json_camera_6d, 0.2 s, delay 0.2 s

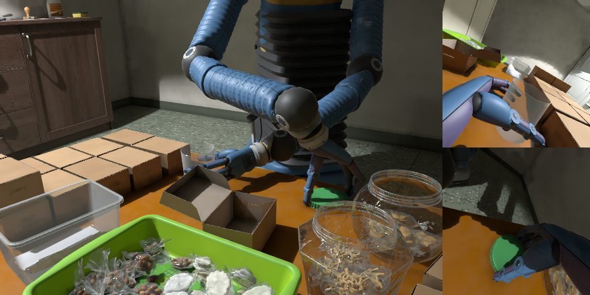R 236 112 880, -3 95 32, 96 -6 26, 87, tips 21 3 147, 23 105 142, 6 105 142, -11 97 137. L -63 52 1010, -93 20 30, 24 -29 93, 88, tips 22 15 143, 25 -88 145, 2 -87 143, -18 -86 139. Camera 434, -3 -94 -34
{"right": {"position": [0.236, 0.112, 0.880], "rotation": [-0.264, -0.319, 0.910, 0.964, -0.055, 0.260], "gripper": 0.087, "thumb": [0.021, 0.003, 0.147], "index": [0.023, 0.105, 0.142], "middle": [0.006, 0.105, 0.142], "ring": [-0.011, 0.097, 0.137]}, "left": {"position": [-0.063, 0.052, 1.010], "rotation": [-0.273, -0.936, -0.221, 0.240, -0.289, 0.927], "gripper": 0.088, "thumb": [0.022, 0.015, 0.143], "index": [0.025, -0.088, 0.145], "middle": [0.002, -0.087, 0.143], "ring": [-0.018, -0.086, 0.139]}}

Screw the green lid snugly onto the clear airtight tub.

{"right": {"position": [0.233, 0.093, 0.873], "rotation": [-0.263, -0.322, 0.910, 0.964, -0.045, 0.263], "gripper": 0.072, "thumb": [0.020, 0.028, 0.147], "index": [0.022, 0.093, 0.143], "middle": [0.005, 0.098, 0.142], "ring": [-0.009, 0.085, 0.137]}, "left": {"position": [-0.063, 0.037, 1.004], "rotation": [-0.275, -0.934, -0.228, 0.239, -0.296, 0.925], "gripper": 0.070, "thumb": [0.016, -0.007, 0.148], "index": [0.024, -0.076, 0.145], "middle": [0.003, -0.074, 0.139], "ring": [-0.017, -0.073, 0.137]}}
